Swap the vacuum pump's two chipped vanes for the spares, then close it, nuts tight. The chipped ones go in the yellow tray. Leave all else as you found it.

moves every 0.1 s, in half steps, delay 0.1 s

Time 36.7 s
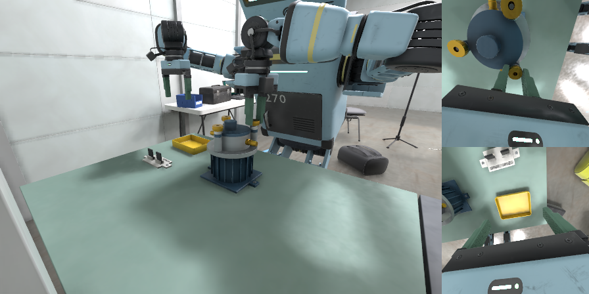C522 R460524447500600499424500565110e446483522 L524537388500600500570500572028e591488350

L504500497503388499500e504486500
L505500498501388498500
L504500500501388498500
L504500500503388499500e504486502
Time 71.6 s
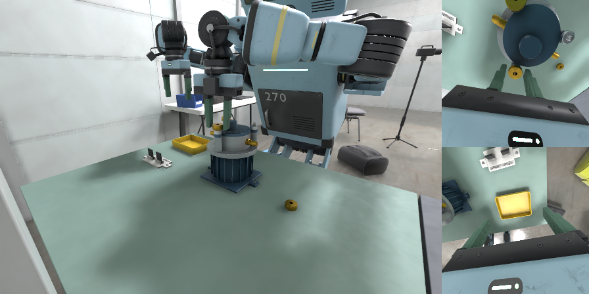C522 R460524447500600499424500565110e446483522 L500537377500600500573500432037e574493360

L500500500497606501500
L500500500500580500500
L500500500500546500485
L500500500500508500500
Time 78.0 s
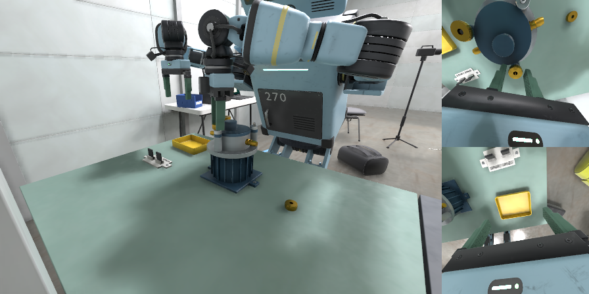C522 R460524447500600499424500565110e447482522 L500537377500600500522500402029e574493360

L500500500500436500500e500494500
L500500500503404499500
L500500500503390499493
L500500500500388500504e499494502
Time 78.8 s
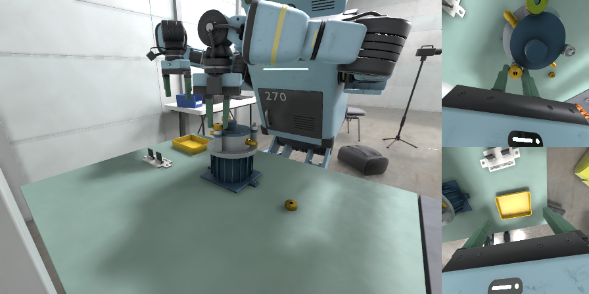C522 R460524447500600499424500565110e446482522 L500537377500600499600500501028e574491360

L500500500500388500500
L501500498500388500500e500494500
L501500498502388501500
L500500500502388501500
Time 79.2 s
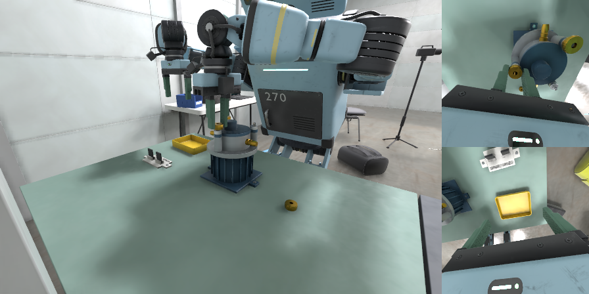C522 R460524447500600499424500565110e446482522 L500537377500600500558500581028e574491360

L500500500503388499500e499494502
L500500500503388499500
L500500500503388499500
L500500500503388499500
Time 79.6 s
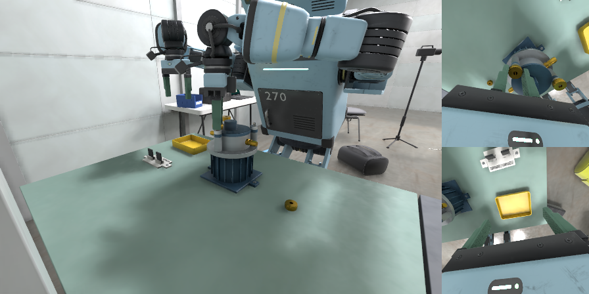C522 R461524447500600499424500565110e447482522 L500537377500600500479500598028e574490360

L500500500503388499500e500492500
L500500500502388501500
L500500500500388500500
L500500500502388501500
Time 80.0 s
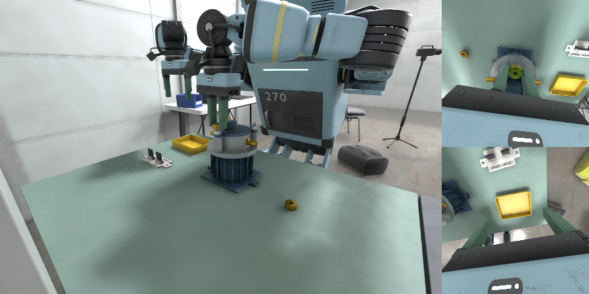C522 R460524447500600499424500565110e446482522 L500537377501600500414501550028e574489360

L500500500502390501500e503492499
L500498500502390501500
L500498500502388501500
L500498500503392499500
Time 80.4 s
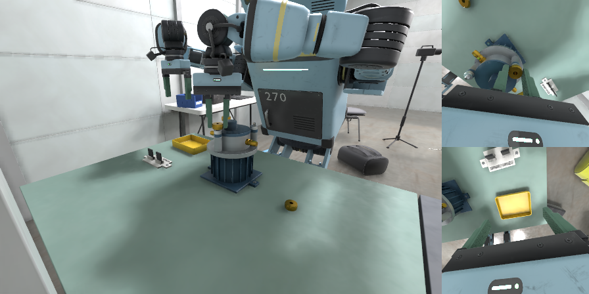C522 R460524447500600499424500565110e446482522 L500537377500600500402500481028e574488360

L500496500501420498500
L500496500500454500500e502488501
L500498500500480500500
L500498500500494500500
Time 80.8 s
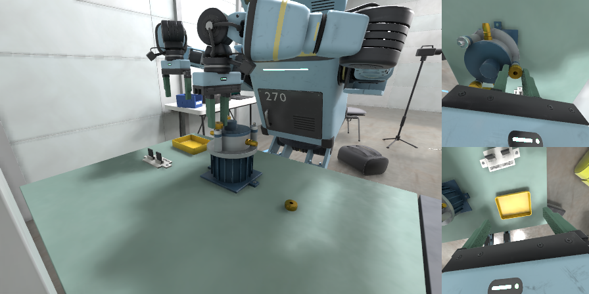C522 R460524447500600499424500565110e447482522 L500536377500600500424500435028e574487360

hold
hold
hold
L502488501
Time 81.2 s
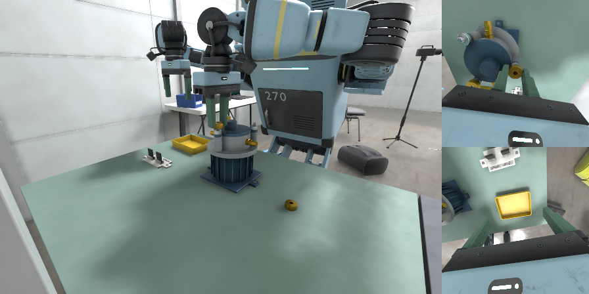C522 R460524447500600499424500565110e447482522 L500536377500600501424500435028e574487360

L504478500500502500500
L511470496500508500500
L521468493500518500500
L545474487500540500500
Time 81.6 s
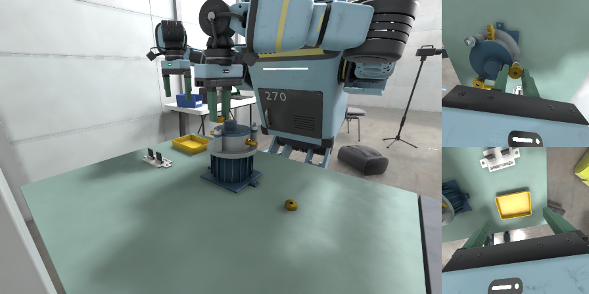C522 R460524447500600499424500565110e447482522 L502530377500600500420500440028e576484359

L569484479498562499500
L590494471500580500500
L601500468500590500500e592510454
L604502467498592499500e598512460
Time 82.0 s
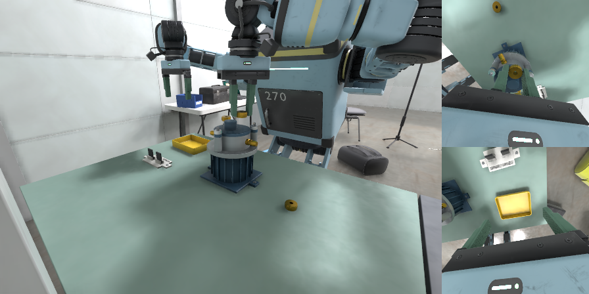C522 R460524447500600499424500565110e447482522 L520528371499600500400499491028e593486350

L603504469499594497500e597514468
L600506470499594497500e597514475
L595514471499594497500
L580530475499594497500
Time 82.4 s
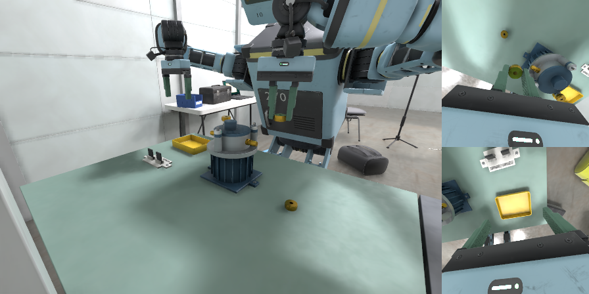C522 R461524447500600499424500565110e447482522 L543530364500600500424500564028e614489344

L564546480500594500500
L543564486500594500500
L528580489498594499500e537536498
L513596493498594499500
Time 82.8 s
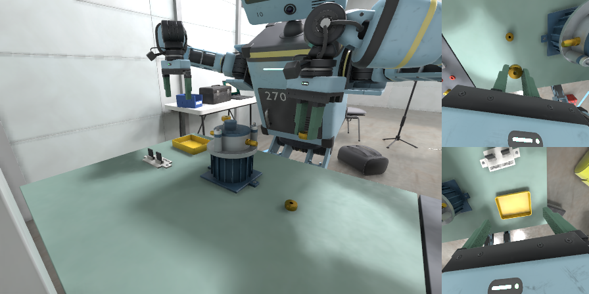C522 R461524447500600499424500565110e447482522 L552543362500600500475500597028e625498343

L504602496498590499500
L501602498500574500500
L500596500500552500500
L500584500499528502500
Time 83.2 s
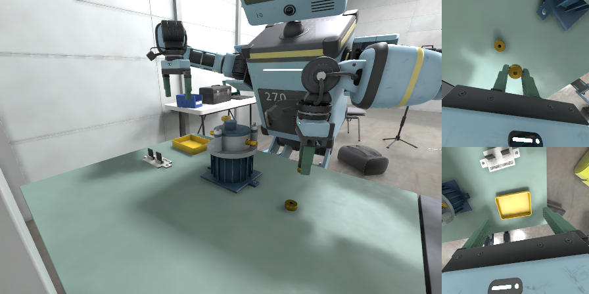C522 R460524447500600499424500565110e446482522 L553565361501600500529499596028e627508344

L498570499e501524503
L500550500
L500532500
L500522500
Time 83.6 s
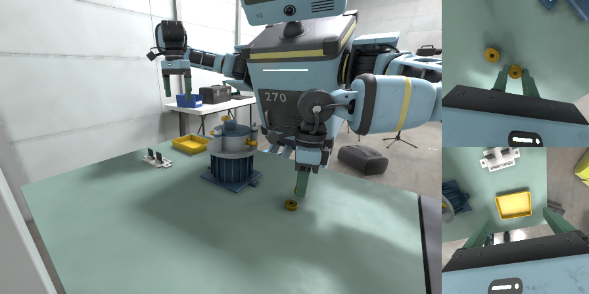C522 R460524447500600499424500565110e446482522 L553577361500600500533500594028e627512344

L500518500
L500510500
hold
hold
hold
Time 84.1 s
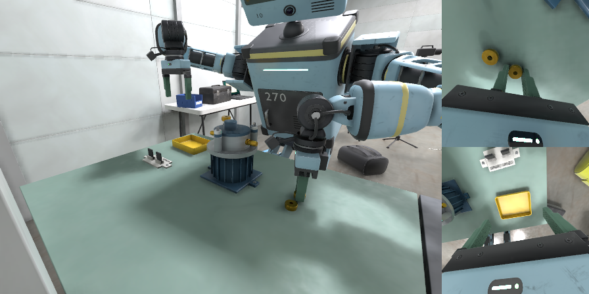C522 R460524447500600499424500565110e446482522 L553579361500600500533500594028e627513345

hold
L500500500
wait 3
L500500500500500500510
hold
hold
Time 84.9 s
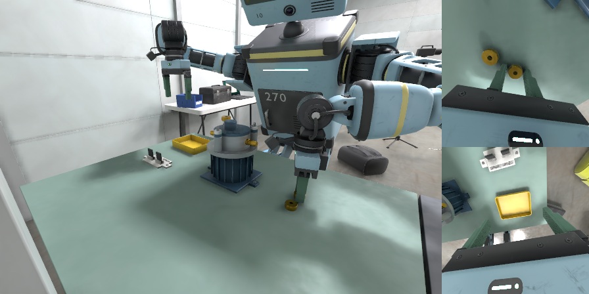C522 R460524447500600499424500565110e446482522 L553579361500600500533500594038e627513345

hold
L500496500
L500486500
L500468500
L500440500500502500500
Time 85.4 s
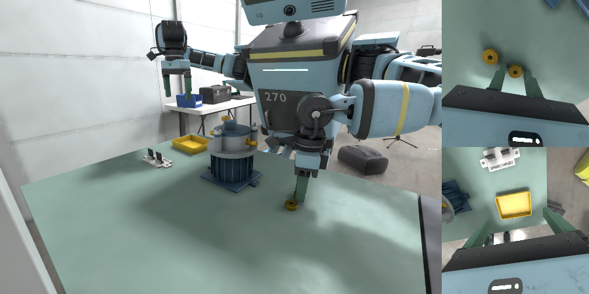C522 R460524447500600499424500565110e446482522 L553576361500600500533500594038e627512344

L500416500500514500500
L499398502498538499500
L499390502498562499500e496444496
L498388504498582499500
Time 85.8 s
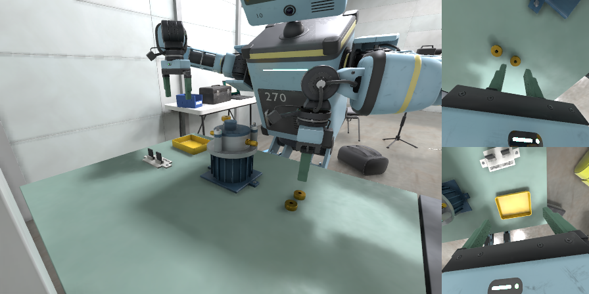C522 R460524447500600499424500565110e446482522 L552557361500600499550501586038e627502343

L494396508499592497500
L483410516499596497500
L470428528500596500500e456466503
L454446542500596500500e439470505
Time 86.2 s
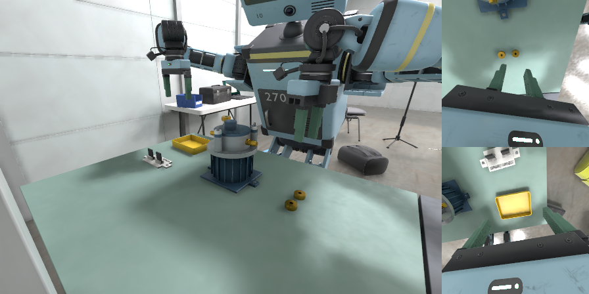C522 R461524447500600499424500565110e446482522 L550536364500600499594500535038e621494343

L442466554498596499500e422482508
L429484565498596499500e405490515
L421494572500596500500e400496521
L417498577500598500500e402478529
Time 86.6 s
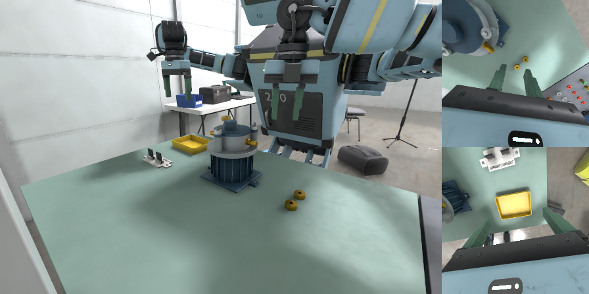C522 R460524447499600499424500565110e446482522 L536529376500600499594500465038e602491347

L417502577500596500500e402474538
L416498579499596502500e404486544
L419500576499592502500e406500549
L428502569500586500500e417504550
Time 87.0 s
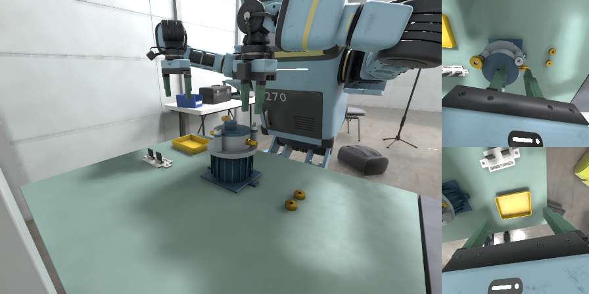C522 R460524447500600499424500565110e446482522 L518530393500600500547500412038e580488356

L438500556500572500500e435498546
L459502538501548503500
L476500521501528503500
hold
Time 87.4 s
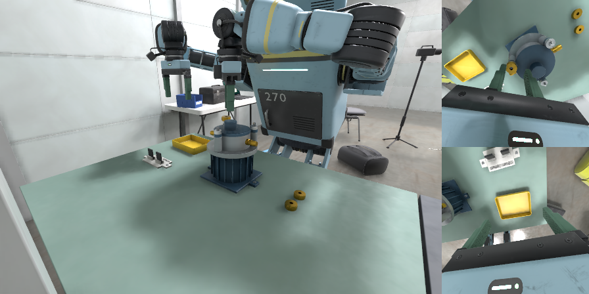C522 R460524447500600499424500565110e446482522 L506530403500600500503500400038e570488363

hold
L500500500500500500500
hold
hold
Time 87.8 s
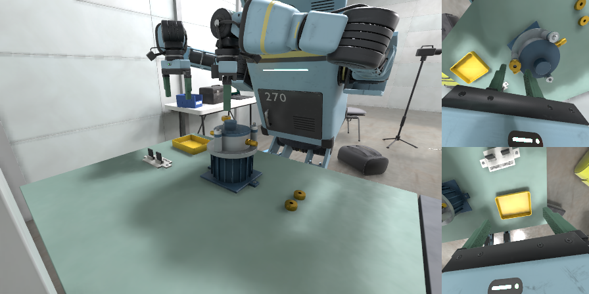C522 R460524447500600499424500565110e446482522 L506530404500600500500500400038e570488364

hold
hold
L500508500500508500500
L500518500500516500500
L498528499500518500500
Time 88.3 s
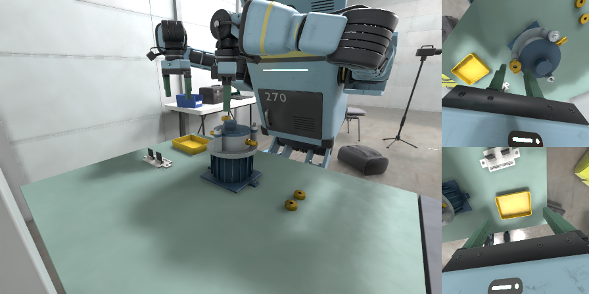C522 R460524447500600499424500565110e446482522 L506532404500600500492500400038e570489363

L498534499500516500500
L500532500500510500500
L500524500
L500512500
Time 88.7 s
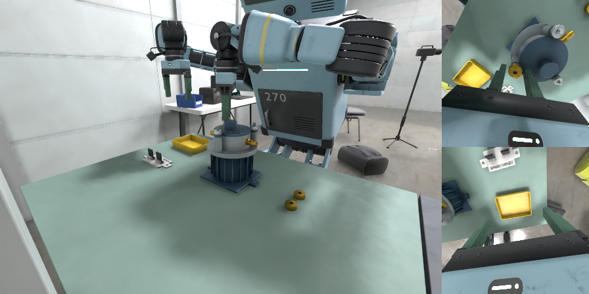C522 R460524447500600499424500565110e446482522 L505538404500600500486500401038e570493363

hold
hold
L500500500500500500484
hold
hold
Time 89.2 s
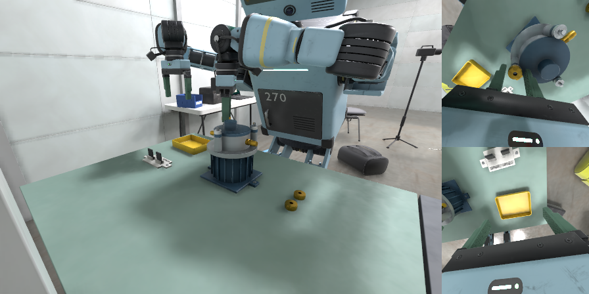C522 R460524447500600499424500565110e446482522 L506538404500600500486500401029e570493363

hold
hold
L500500500500500500493
L500500500500500500504
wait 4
L500500500500486500490
L500500500500468500500
L500500500500436500500e503492499
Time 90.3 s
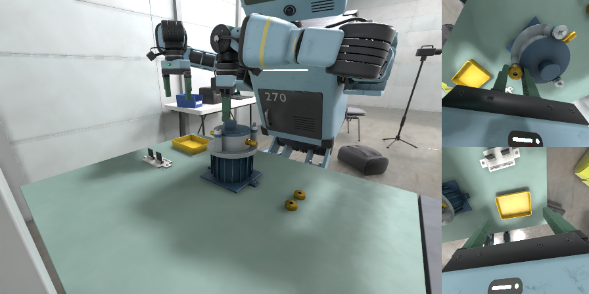C522 R460524447500600499424500565110e446482522 L506538404500600500493500400028e570493363

L500500500500406500500
L500500500500390500500
L500500500502388501500e500494500
L500500500502388501500
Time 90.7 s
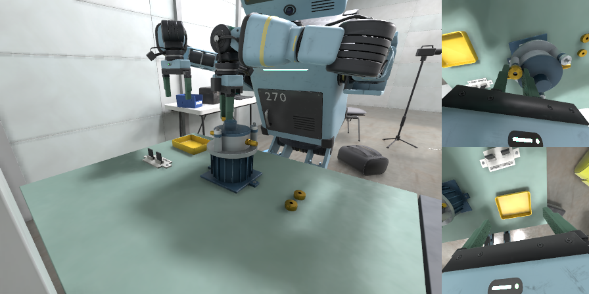C522 R460524447500600499424500565110e446482522 L505538404500600499567500425028e570491363

L501500498502388501500
L501500498502388501500e503490499
L501500498502388501500
L501500498502388501500
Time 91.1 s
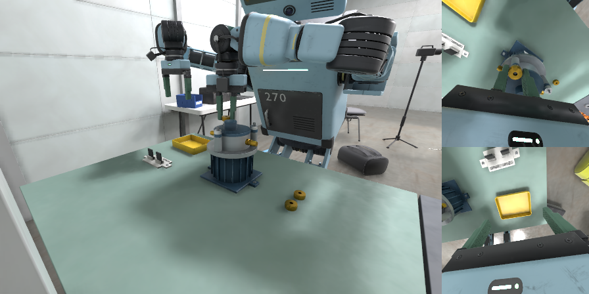C522 R460524447500600499424500565110e446482522 L505538404500600499600500499028e570490363

L501500498502388501500
L501500498502388501500e503490499
L501500498502388501500
L503500499500388500500
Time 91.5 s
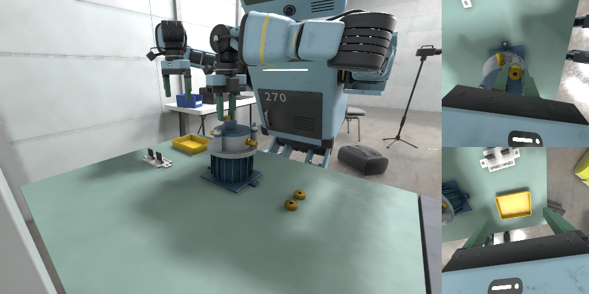C522 R460524447500600499424500565110e446482522 L505538404500600500568500573028e570488363

L503500499501388498500e502488501
L503500499503388499500
L503500499503388499500
L503500499503388499500
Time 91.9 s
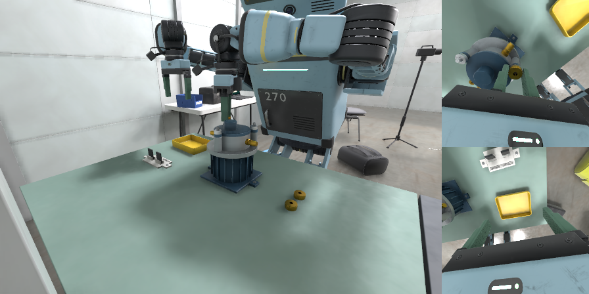C522 R460524447500600499424500565110e447482522 L505538404500600500502500600028e570486363

L502500501503388499500e502486501
L502500501503388499500
L502500501503388499500
L502500501502388501500
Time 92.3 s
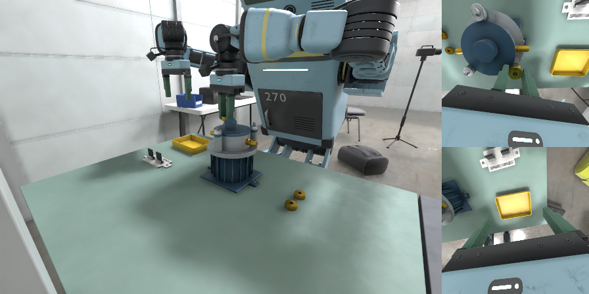C522 R460524447500600499424500565110e446482522 L505538404500600500427500569028e571484364

L502500501502388501500e504488500
L502500501502388501500
L502500501502394501500e507484499
L502500501502422501500
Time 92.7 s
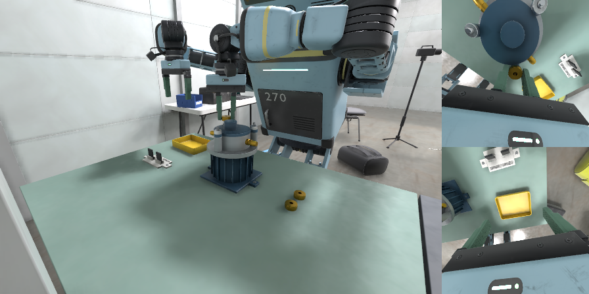C522 R460524447500600499424500565110e446482522 L505538404500600500400500493028e571481364

L502500501502452501500
L502500501502478501500
hold
hold
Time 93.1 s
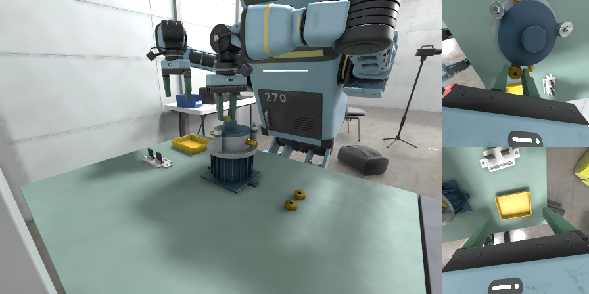C522 R460524447500600499424500565110e446482522 L505538404500600500407500462028e571480364

L502500501500514500510
L502500501500534500509
L499500502500566500500
L500500500500594500500e499512497
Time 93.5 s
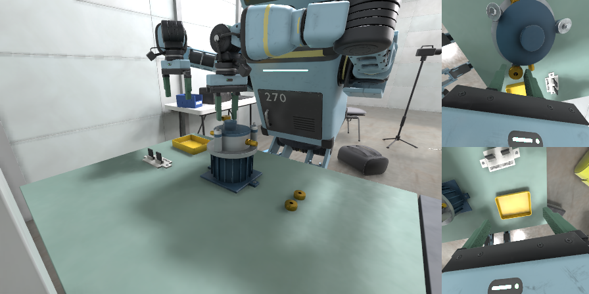C522 R461524447500600499424500565110e446482522 L506538404500600500401500487037e571482364

L500500500499608502500
L498500499499612502500e499508497
L500502500500612500500
L500500500500610500500
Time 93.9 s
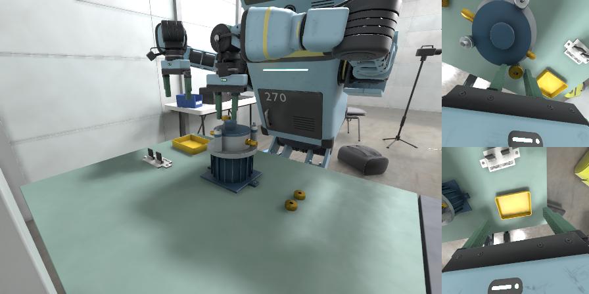C522 R461524447500600499424500565110e446482522 L505538404500600500417500556037e571484363

L500500500500610500500e498510499
L500500500498612499500
L500500500497612501500
L500500500499610502500e498510499
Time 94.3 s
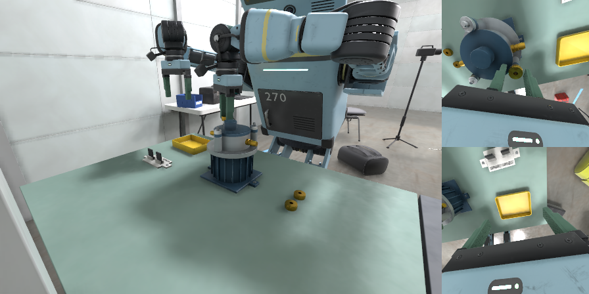C522 R460524447500600499424500565110e446482522 L506538404500600500495500600037e570487363

L501500498500610500500
L500500500498612499500e497508501
L500500500498612499500
L500500500500610500500e500502500
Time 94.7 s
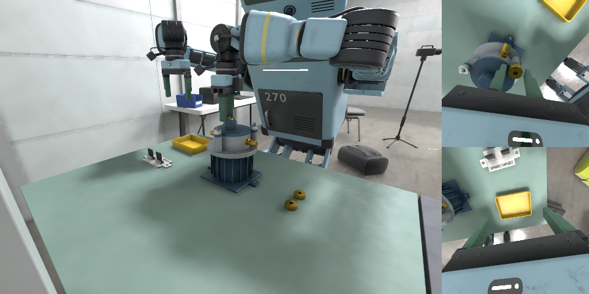C522 R460524447500600499424500565110e446482522 L506538404500600500562500578037e570489363

L500500500500610500500
L498500499499612502500
L500502500499612502500
L500500500497610501500e501506498
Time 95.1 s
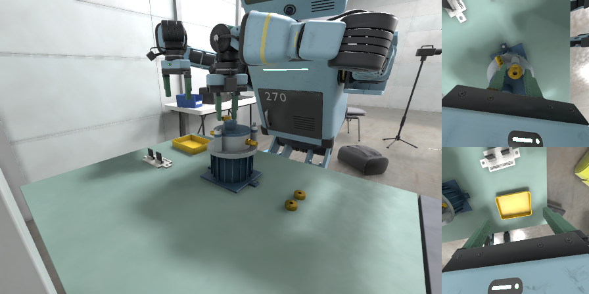C522 R460524447500600499424500565110e447482522 L505538404500600500600500507037e570491363

L500498500497610501500
L499498502500612500500e500502500
L500500500500612500500
L500502500498612499500
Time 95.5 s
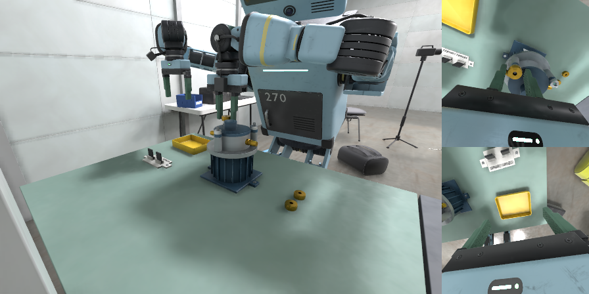C522 R460524447499600499424500565110e447482522 L505538404500600500573500431037e570492363

L500502500498610499500e500504500
L500500500499604502500
L500500500499578502500
L500500500500546500485
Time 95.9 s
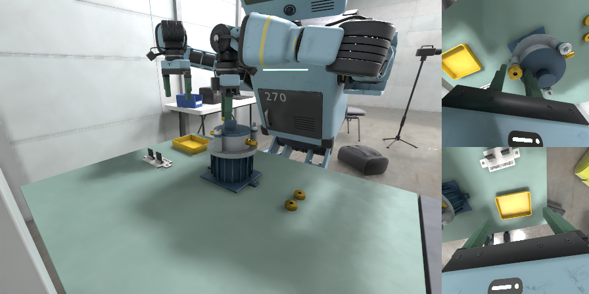C522 R460524447500600499424500565110e446482522 L506538404499600500503500400037e570493363

L500498500500508500500
L500500500500476500500
L500500500500436500500e500494500
L500500500500404500500
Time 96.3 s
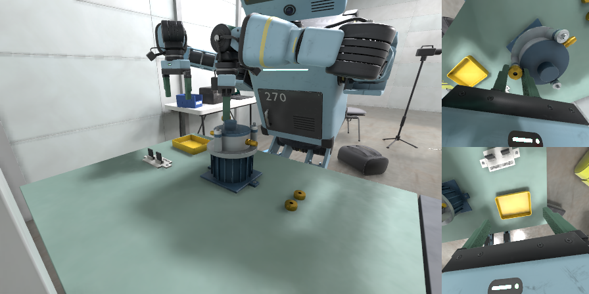C522 R460524447500600499424500565110e446482522 L506538404500600500505500400028e570493363

L500500500503392499493e503490499
L500500500503390499504
L501500498502388501500
L501500498500388500500
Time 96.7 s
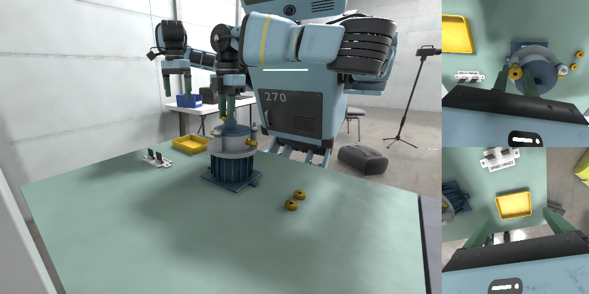C522 R460524447500600499424500565110e446482522 L505538404500600500575500434028e570491363

L501500498500388500500e499490502
L501500498503388499500
L501500498503388499500
L501500498500388500500e503492499
